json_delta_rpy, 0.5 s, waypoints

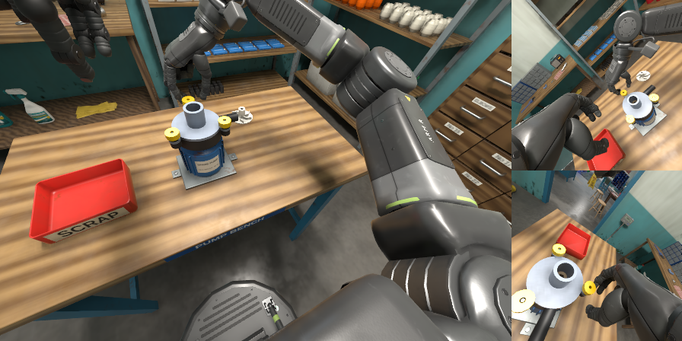R 575 -94 991, 0 0 -100, 18 98 0, 30, tips 16 25 125, 23 72 126, 7 68 125, -10 40 66, -21 39 60. L 437 27 1142, 0 0 -100, -99 16 0, 41, tips 15 -19 124, 24 -75 125, 6 -74 125, -10 -40 66, -22 -40 60. Base. Camera 158 -36 1244, 51 -32 -80, -43 -90 8

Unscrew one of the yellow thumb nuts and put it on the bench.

{"right": {"position": {"x": -16.9, "y": 14.4, "z": -0.6}, "rotation": {"roll": -0.2, "pitch": 0.2, "yaw": 8.1}, "grip": 0.28, "thumb": {"thumb_x": -1.0, "thumb_y": -0.2, "thumb_z": -0.3}, "index": {"index_x": 0.5, "index_y": -5.1, "index_z": -0.9}, "middle": {"middle_x": 0.1, "middle_y": -1.2, "middle_z": -0.3}, "ring": {"ring_x": -0.3, "ring_y": -0.4, "ring_z": 0.3}, "little": {"little_x": 0.4, "little_y": -0.3, "little_z": 0.3}}, "left": {"position": {"x": -1.5, "y": 0.1, "z": 0.8}, "rotation": {"roll": 0.0, "pitch": -0.3, "yaw": 0.0}, "grip": 0.44, "thumb": {"thumb_x": 0.1, "thumb_y": 0.0, "thumb_z": 0.3}, "index": {"index_x": 0.2, "index_y": 1.5, "index_z": 0.2}, "middle": {"middle_x": 0.0, "middle_y": -0.2, "middle_z": 0.1}, "ring": {"ring_x": -0.1, "ring_y": 0.0, "ring_z": -0.3}, "little": {"little_x": 0.3, "little_y": 0.0, "little_z": 0.1}}, "base": {"forward": 0.1, "left": 0.1, "turn_left": 0.0}}
